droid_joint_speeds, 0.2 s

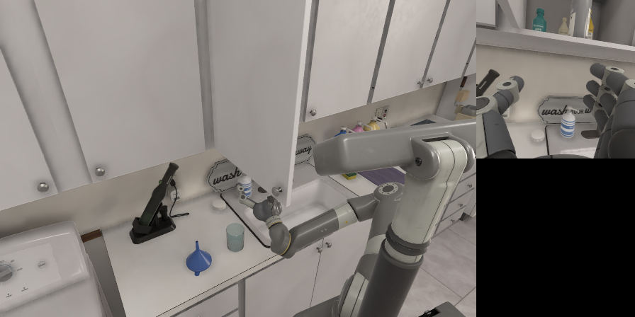R joints 58 79 64 136 1 -107 60, 668 27 363, 94 -1 34, -2 -100 4, 104, tips 0 -65 176, 30 63 178, 0 63 178, -30 63 178. Torso joints 919. Camera -237 467 1096, 79 -32 -52, -38 -92 -1

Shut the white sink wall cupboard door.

[-0.53, 0.70, -0.10, -0.10, -0.17, -0.92, -0.21, 0.31, 0.000, 0.000, 0.000, 0.000, 0.000, 0.000, 0.000, 0.000, 0.000, 0.000, 0.000, 0.000, -0.001]
